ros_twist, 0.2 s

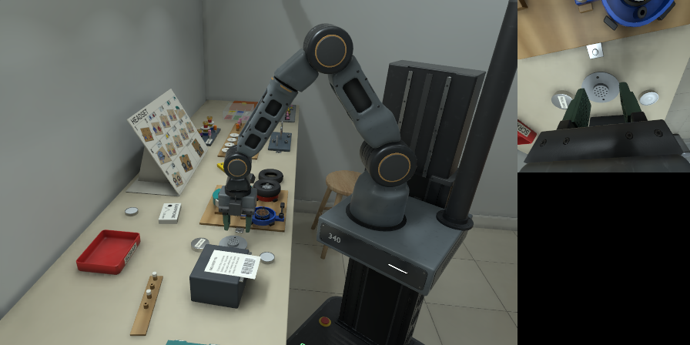R 310 -276 52, 0 0 -100, -58 81 0, 48. Base. Camera 900 311 621, -67 -59 -44, -67 74 3

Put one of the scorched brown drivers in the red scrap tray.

twist: {linear: {x: -0.213, y: -0.038, z: 0.035}, angular: {x: 0.00, y: 0.00, z: 0.00}}
gripper: {position: 0.048}
cmd_vel: {linear: {x: 0.000, y: 0.000}, angular: {z: 0.00}}
